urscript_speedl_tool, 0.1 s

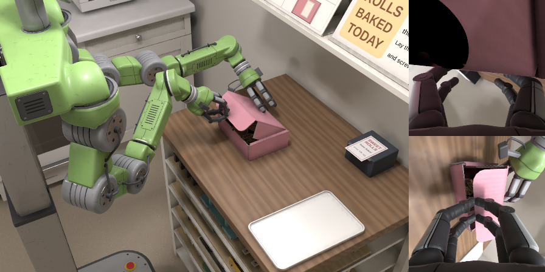R 28 975 1270, 65 69 32, 62 -72 31, 0, tips 18 -8 147, 18 3 145, -18 3 145, -18 -7 146. L 194 1016 1350, 54 60 -60, 21 59 78, 76, tips 19 47 146, 18 -46 147, -18 -45 147, -18 44 146. Base. Camera 1973, -2 65 76, 100 3 0

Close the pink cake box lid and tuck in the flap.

speedl(in_tool([0.000, -0.016, 0.077, -0.30, 0.03, 0.01]), a=5) # right
rq_move(255) # right
set_thumb([0.000, 0.011, -0.004]) # right
set_index([0.000, -0.013, -0.008]) # right
set_middle([0.000, -0.012, -0.007]) # right
set_ring([0.000, 0.010, -0.010]) # right
speedl(in_tool([0.010, -0.013, -0.004, 0.00, -0.12, 0.19]), a=5) # left
rq_move(135) # left
set_thumb([0.003, -0.029, 0.000]) # left
set_index([0.000, 0.054, -0.011]) # left
set_middle([0.000, 0.060, 0.000]) # left
set_ring([0.000, -0.060, -0.010]) # left
set_base([0.000, 0.000, 0.00])
